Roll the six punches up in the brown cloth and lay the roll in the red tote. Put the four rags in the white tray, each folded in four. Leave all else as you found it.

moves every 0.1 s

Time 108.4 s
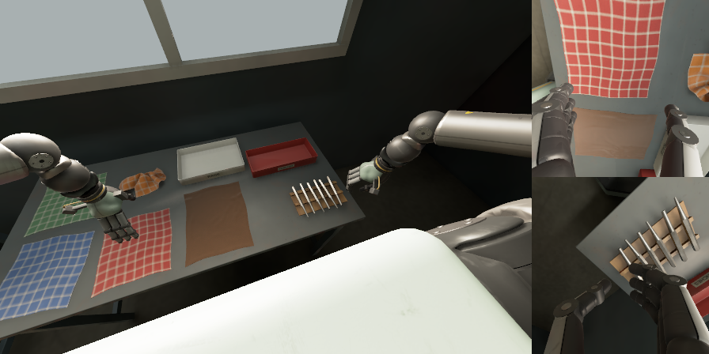C554 R589642341487599508406485532026t500477645i523521647m500521647r477521647e636534282 L386636312500600500471500596126t500576645i523426647m500426647r477426647e362531250 E482554

R473518491497499506500e501534505
R469517491496498506500e498533510
R466515492496496506500e495533511
R464513493497494505500e493531515
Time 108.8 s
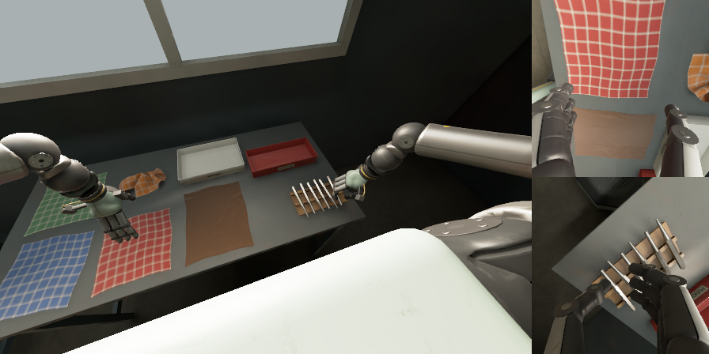C554 R576649338478597502407478529026t500477645i523521647m500521647r477521647e636548285 L386635312500600500471500596126t500576645i523426647m500426647r477426647e363531250 E482554

R464511494498493504500e490526518
R462508497499492503500e487522522
R464506497498492502500e486518523
R466504497499491501500e484515524
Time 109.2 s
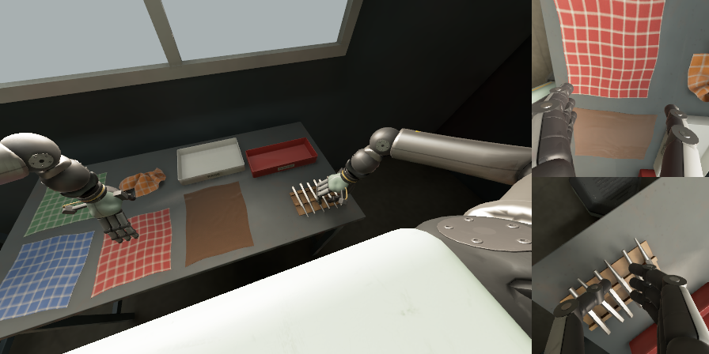C554 R560653336473596497405474519026t500477645i523521647m500521647r477521647e631557293 L386636312499600500471500596126t500576645i523426647m500426647r477426647e363531250 E482554

R468502498499491501500e483512524
R471501498500490500500e482507525
R475499500501490498500e482505524
R478497501501490497500e481503524
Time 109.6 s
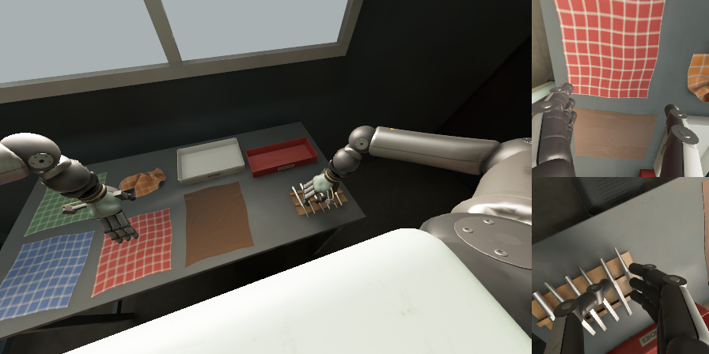C554 R548654336475596493403475505026t500477645i523521647m500521647r477521647e624560303 L386636312500600500471500596126t500576645i523426647m500426647r477426647e363531250 E482554

R481497501501490497500e481497524
R484496503502491497500e482494522
R487495504502491496500e481495521
R491495504502492495500e482493519
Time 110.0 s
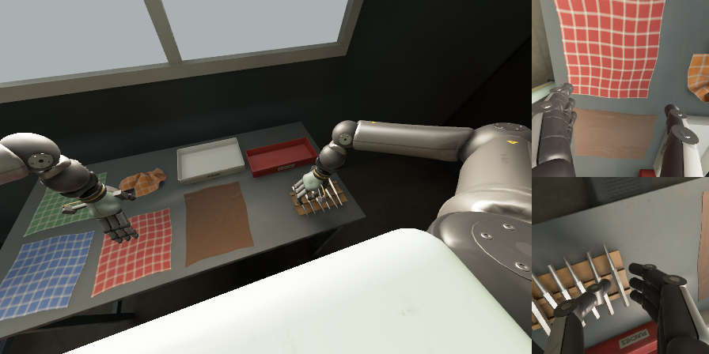C554 R541653338480598492402479493026t500477645i523521647m500521647r477521647e617558312 L386635312500600500471500596126t500576645i523426647m500426647r477426647e363531250 E482554

R493495504503492495500e481490519
R495494505503493495500e484489516
R497494506503494495500e484489515
R499494506503494495500e485490513
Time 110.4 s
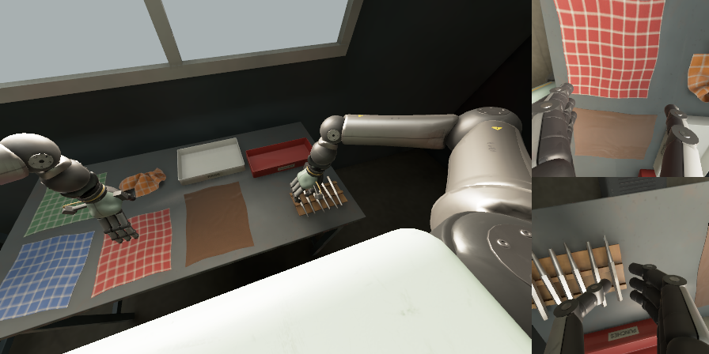C554 R539651340488599494403487481026t500477645i523521647m500521647r477521647e611554319 L386636312500600500471500596126t500576645i523426647m500426647r477426647e363531250 E482554

R500494506503495495500e486488512
R500494506503496496500e487491510
R501494506503496496500e490491508
R502495504502497496500e491491507
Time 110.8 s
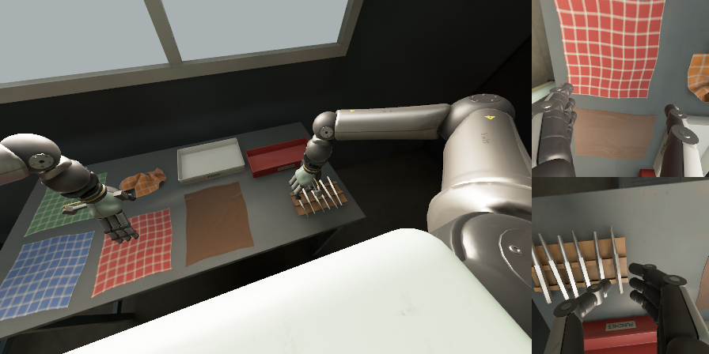C554 R539649343495600497404495473026t500477645i523521647m500521647r477521647e606550323 L386636311500600500471500596126t500576645i523426647m500426647r477426647e363531250 E482554

R502496503502498497500e491495506
R501496502501498498500e493496505
R501497502501499499500e494497504
hold
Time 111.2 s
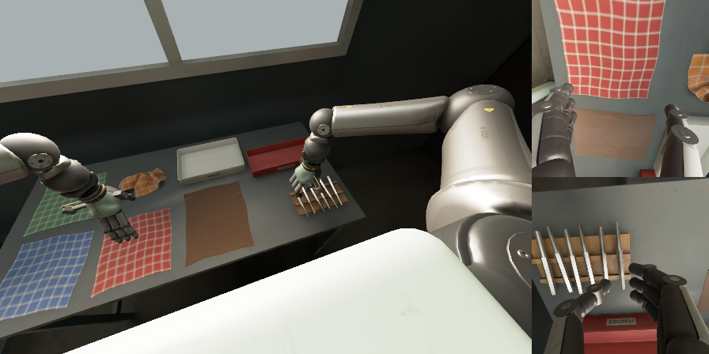C554 R540647345500600499405500470026t500477645i523521647m500521647r477521647e604547324 L386635311500600500471500596126t500576645i523426647m500426647r477426647e363531250 E482554

hold
hold
hold
R501508499
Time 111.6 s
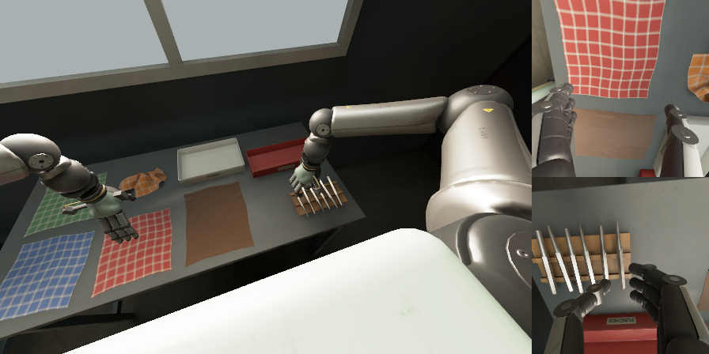C554 R540647345500600500405500470026t500477645i523521647m500521647r477521647e604547324 L386636311500600500471500596126t500576645i523426647m500426647r477426647e363531250 E482554

R500518499
R500528499
R500532500500499500500
R501530500
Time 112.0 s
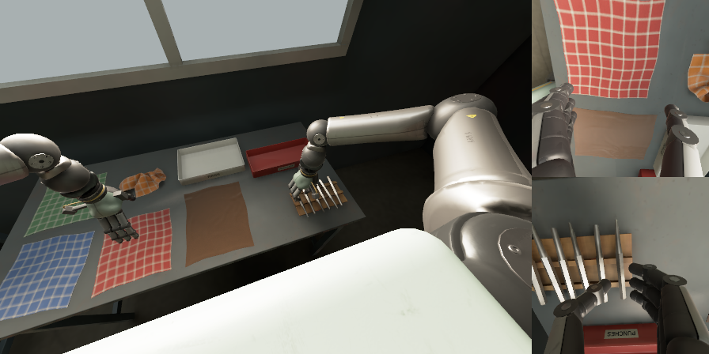C554 R539658346500600499405500470026t500477645i523521647m500521647r477521647e602553326 L386636312500600500471500596126t500576645i523426647m500426647r477426647e363531250 E482554

R500523499
R500512499501500500500
R501503499
hold
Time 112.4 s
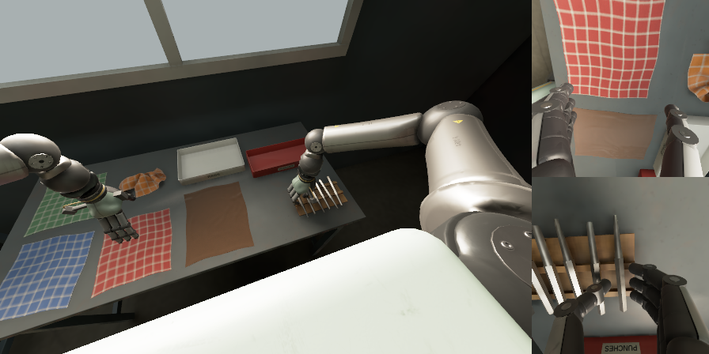C554 R539665346500600500405500469026t500477645i523521647m500521647r477521647e600556326 L386636311500600500471500596126t500576645i523426647m500426647r477426647e363531250 E482554

hold
hold
R500501499
R500504499
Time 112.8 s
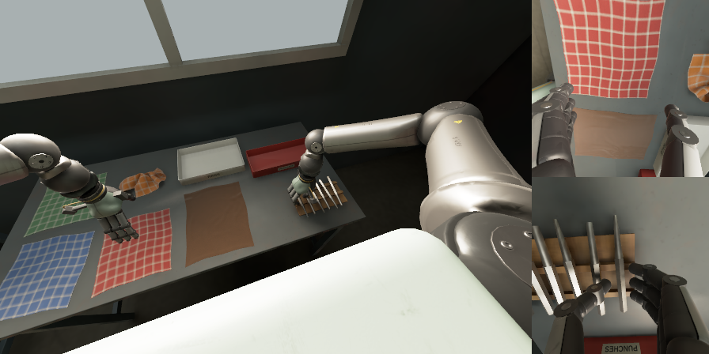C554 R539665346500600500405500469026t500477645i523521647m500521647r477521647e600556326 L386636311500600500471500596126t500576645i523426647m500426647r477426647e363531250 E482554

R501505499
R501505499
R500505499
R500504499
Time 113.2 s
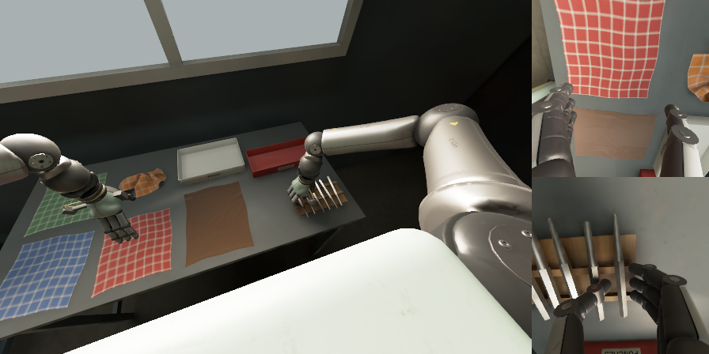C554 R539668346500600500405500469025t500478645i523521647m500521647r477521647e600557326 L386636311500600500471500596126t500576645i523426647m500426647r477426647e363531250 E482554

R500502499
hold
R501499499
hold
hold
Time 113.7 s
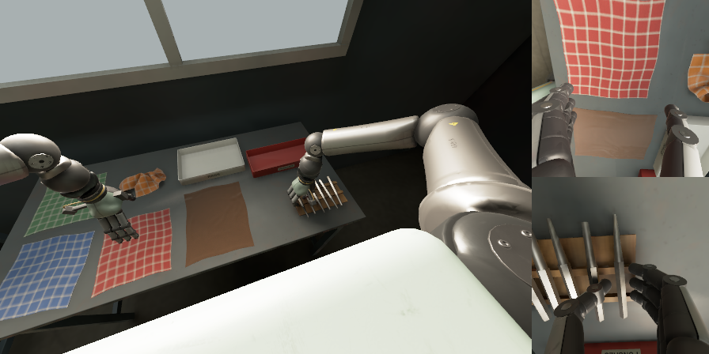C554 R539668346500600500405500469025t500478645i523521647m500521647r477521647e600558326 L386636311500600500471500596126t500576645i523426647m500426647r477426647e363531250 E482554

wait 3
R499500499t500503500i500497500m500497500r500497500
Rt500505500i500495500m500495500r500495500
R499500499t500505500
Rt500505500i500495500m500495500r500495500
